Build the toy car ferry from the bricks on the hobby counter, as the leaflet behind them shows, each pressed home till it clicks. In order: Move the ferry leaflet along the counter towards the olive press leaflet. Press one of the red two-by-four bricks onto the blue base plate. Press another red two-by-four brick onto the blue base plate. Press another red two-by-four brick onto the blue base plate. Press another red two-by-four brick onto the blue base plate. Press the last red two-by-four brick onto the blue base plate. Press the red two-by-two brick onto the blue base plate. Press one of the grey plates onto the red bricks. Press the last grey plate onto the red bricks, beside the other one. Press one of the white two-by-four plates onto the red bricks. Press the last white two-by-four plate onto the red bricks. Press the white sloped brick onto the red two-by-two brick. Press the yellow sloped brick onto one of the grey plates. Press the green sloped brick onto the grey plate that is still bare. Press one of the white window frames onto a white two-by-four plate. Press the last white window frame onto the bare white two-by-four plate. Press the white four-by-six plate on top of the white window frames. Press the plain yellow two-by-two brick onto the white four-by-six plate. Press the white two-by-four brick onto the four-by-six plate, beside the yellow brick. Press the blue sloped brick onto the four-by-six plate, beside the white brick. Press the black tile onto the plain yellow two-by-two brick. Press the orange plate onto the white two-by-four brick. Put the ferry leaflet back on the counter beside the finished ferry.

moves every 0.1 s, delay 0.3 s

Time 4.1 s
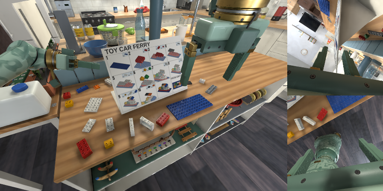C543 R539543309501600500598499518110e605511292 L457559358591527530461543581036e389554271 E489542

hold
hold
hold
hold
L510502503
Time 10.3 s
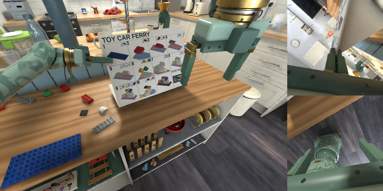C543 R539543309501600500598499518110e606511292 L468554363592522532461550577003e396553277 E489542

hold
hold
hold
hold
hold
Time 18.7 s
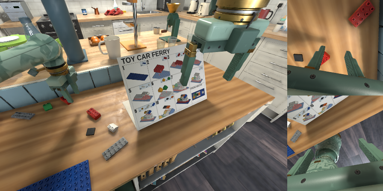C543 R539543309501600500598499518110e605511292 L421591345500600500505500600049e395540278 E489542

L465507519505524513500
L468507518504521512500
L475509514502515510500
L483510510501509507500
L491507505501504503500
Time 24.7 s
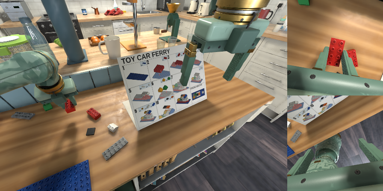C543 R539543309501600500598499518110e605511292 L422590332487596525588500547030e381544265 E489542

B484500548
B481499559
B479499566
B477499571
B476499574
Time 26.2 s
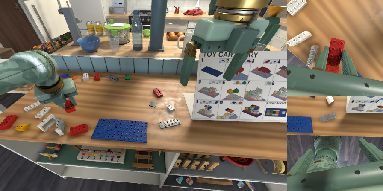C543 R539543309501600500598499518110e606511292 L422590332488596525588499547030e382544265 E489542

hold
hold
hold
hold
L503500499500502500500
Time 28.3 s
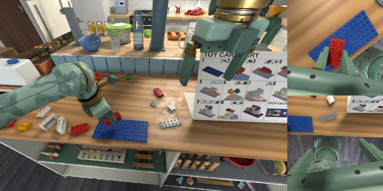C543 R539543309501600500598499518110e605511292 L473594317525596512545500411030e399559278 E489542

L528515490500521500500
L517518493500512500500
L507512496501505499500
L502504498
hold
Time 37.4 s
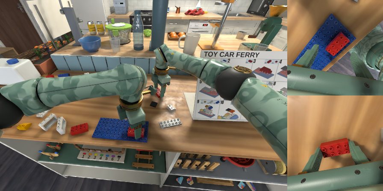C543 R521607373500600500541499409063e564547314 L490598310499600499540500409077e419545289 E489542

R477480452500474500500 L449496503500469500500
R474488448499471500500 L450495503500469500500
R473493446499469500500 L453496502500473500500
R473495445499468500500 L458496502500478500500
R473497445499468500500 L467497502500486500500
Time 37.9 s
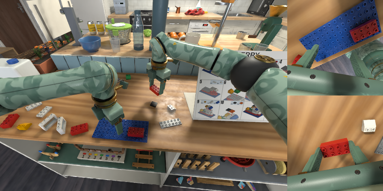C543 R513593357500600501569501427063e572539313 L466596312500600500576500435077e399541280 E489542

R473500446499470500500e488501502 L476497502500492500500
R476504452499476500500e486505502 L487499500
R479507458499482500500
R485512471499488500500
R491516483499493500500
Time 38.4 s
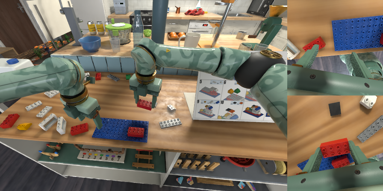C543 R499591329500600501597500475063e569538314 L448594313501600500592500461077e388540272 E489542

R496511493 L500499500
R499504497
hold
hold
R500505501
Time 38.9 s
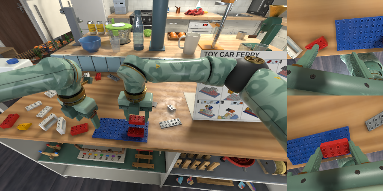C543 R493597318500600500600500490063e566541314 L448594313500600500592500460077e388540272 E489542

R499510502500499500500
R499514501
R499515500
R500512499
R500508499
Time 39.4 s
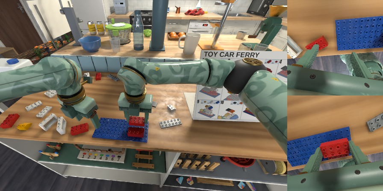C543 R493600318500600500600500491063e565544314 L448594313500600500592500460077e388540272 E489542

R500504500
R500502500
R500501499
R499500498
R500500497
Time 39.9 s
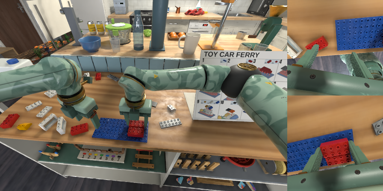C543 R493605318500600500600500491063e565546314 L448594313500600500592500460077e388540272 E489542

hold
R502501499
R502501500
hold
R500501500
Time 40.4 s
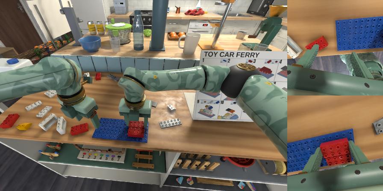C543 R493606318500600500600500491063e565546314 L448594313500600500592500460077e388540272 E489542

hold
hold
R500504500
R500507500
R500511500
R500515500
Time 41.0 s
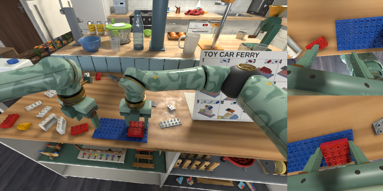C543 R493606318500600500600500491063e565546314 L448594313500600500592500460077e388540272 E489542

R500513500
R500512500
R500507500
R500502500
R500499500
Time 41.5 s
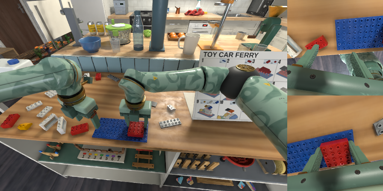C543 R493607319501600500600499491063e565547315 L448595314500600500592500460077e388540272 E489542

R500498500 L500499500
hold
R500499499500500500510
R500500499500500500508
hold
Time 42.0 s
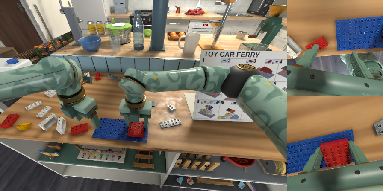C543 R493606318501600500600499491063e565546314 L448594313500600500592500460077e388539272 E489542

hold
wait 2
R500486500 L492501500500490500500
R503474503500503500475e504489500 L484502501500479500500
R514476513500510500500 L480502501500471500500
R525487524500517500500 L481502500500468500500e490498490
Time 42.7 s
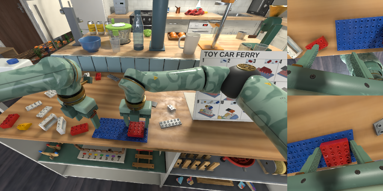C543 R493605318500600500600500491071e565545314 L446595313500600500594500465077e387539271 E489542

R529494529500520500500 L483503501500468500500e491499491
R526498526500518500500 L483503501500472501500
R521500521501513500500 L485504500500478501500
R516501515501507500500 L489506500500484500500
R509500509500503500500 L493504500500491500500
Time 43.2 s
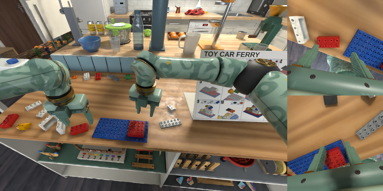C543 R504597329500600500593500464046e575543313 L436596314500600500598500520077e382537266 E489542

R503500503 L497501500
hold
hold
hold
hold
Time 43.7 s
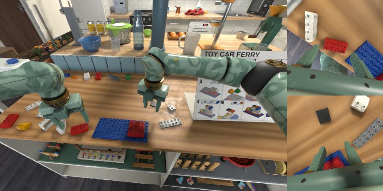C543 R509598334500600500591500458046e578543312 L433598314500600500594501535077e381538265 E489542

L501507498500501500500
L501515498
L500519499500501500500
L500518499
L500514499
L500509499501500500500
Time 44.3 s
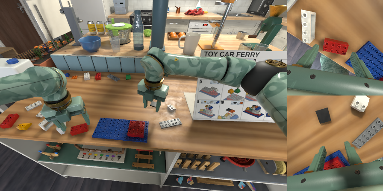C543 R509598334500600500591500458046e578543312 L433603314500600499594501533077e381541265 E489542

hold
L500501500
hold
L500499499500500500460
L500499499500500500460
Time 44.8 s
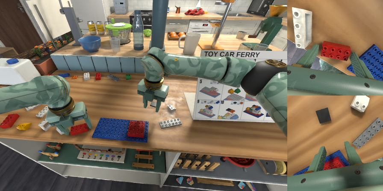C543 R509598334500600500591500458046e578543312 L433608314500600500594500533077e381543265 E489542

L500499499500500500460
L501500500500500500490
L501500500500500500490
L500499499500500500490
hold
hold
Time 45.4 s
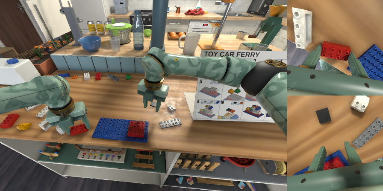C543 R509598334500600500591500458046e578543312 L434608314500600500594500533062e381543265 E489542

L500500500
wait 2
R513497498 L502485500500506500500
R526495496 L506471500500513500500
R533494495 L517471499500523500500
R533494495 L526480499500531500500
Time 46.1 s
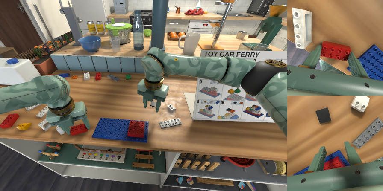C543 R509598334500600500591500458046e580542312 L434607314500600500595500532062e381542265 E489542

R528495496 L529487501499535500500
R521496497 L528491501499535500500
R512498498 L527495500500535500500
L527496500500536500500
L526497501500536500500
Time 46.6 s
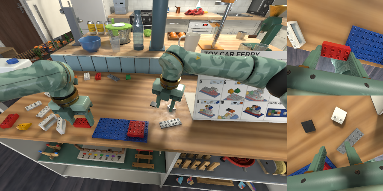C543 R525595332500600500591500458046e594540306 L444596314500600500598500482062e388539271 E489542

L526498501500535500500e518511513
L527498500500535500500e519512513
L527498500500536500500
L528499500500536500500
L529499500500535500500
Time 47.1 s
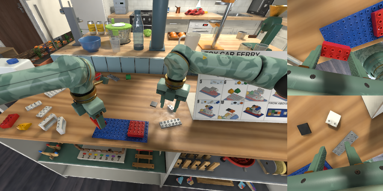C543 R527595332500600500591500458046e595540306 L459594315500600499566500425062e397544279 E489542

L530501500500532499500
L529503500501528499500
L522509500501521500500
L516512500500514500500
L508509500
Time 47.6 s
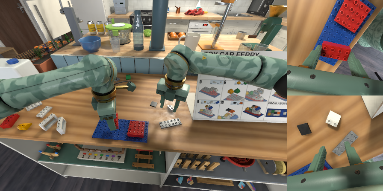C543 R527595332500600500591500458046e595540306 L474595315500600499509499400062e410548286 E489542

hold
L500500499501500500500
L500499499
hold
L501502499500501500500e501506500
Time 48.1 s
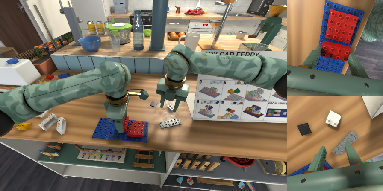C543 R527595332500600500591500458046e595540306 L480598315500600500491500400062e414552287 E489542

L501506499
L501511499
L501514500
L501512499
L500508499
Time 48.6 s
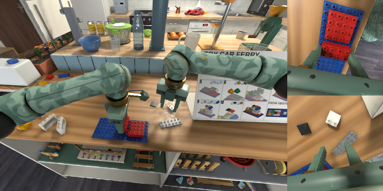C543 R527595331500600500591500458046e595540306 L480600315500600500490500400062e414554286 E489542

L500504499
R500499499 L499502500
L500501499
L501501498
L502501498
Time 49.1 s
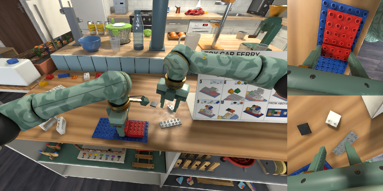C543 R527595331500600500591500458046e595540306 L480605315500600500490500400062e414558286 E489542

L502501500
L501501501
L500500501
L499500500
L499500499
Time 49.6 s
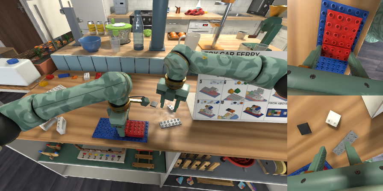C543 R527595331500600500591500458046e595540306 L481605315500600500490500400062e415558286 E489542

hold
hold
L500504499
L500508499
L500512499
L500515499
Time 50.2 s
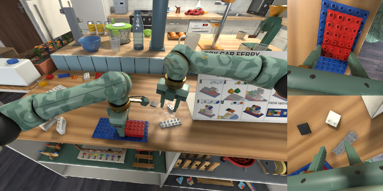C543 R527595331500600500591500458046e595540306 L480605315500600500490500400062e414558286 E489542

L500514499
L500513499
L500508499
L500502499
L500500499
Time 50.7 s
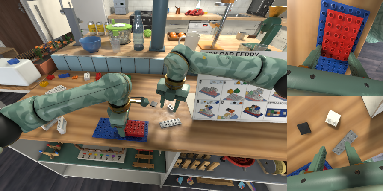C543 R527595332500600500591500458046e595541307 L480606316501600501490501400062e414559286 E489542

L500498499
L500499499
L500500499500501501510
L500500499500500500508
hold
